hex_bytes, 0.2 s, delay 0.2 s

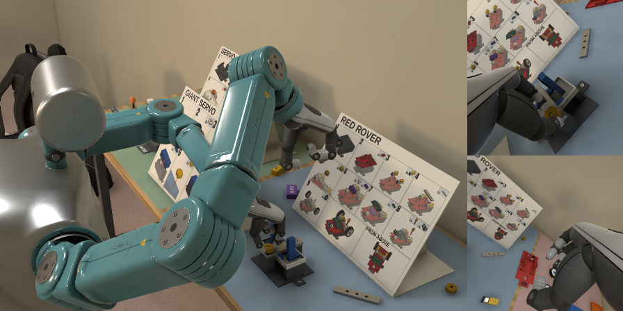R 121 505 880, 0 100 0, 93 0 37, 19, tips 17 23 106, 17 71 107, 6 43 74. L 65 851 1117, 0 100 1, -94 0 -33, 9, tips 21 -30 124, 15 -63 126, 7 -45 63. Base. Camera 928, -1 48 88, 100 2 0

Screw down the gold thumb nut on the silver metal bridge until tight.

800800800800800800CCF80080080080080080080080080080180A7FB800800800DCB80280F8017FC7E7807800800800800800800
